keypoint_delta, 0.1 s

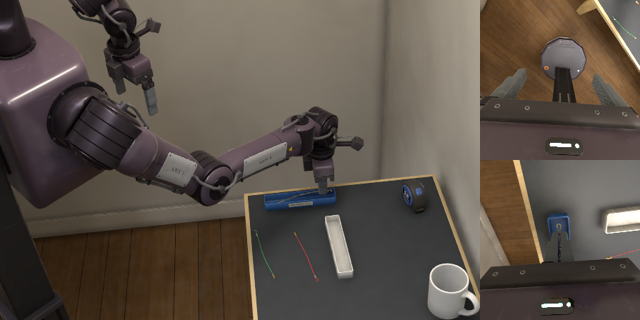R 81 1289 1334, 0 100 0, 4 0 -100, 2. L -327 962 1325, 0 100 0, 68 0 -74, 110. Camera 2134, -6 66 75, 100 10 0

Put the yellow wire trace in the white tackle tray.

R500465498500499495500499504 L499500499500500501500500501
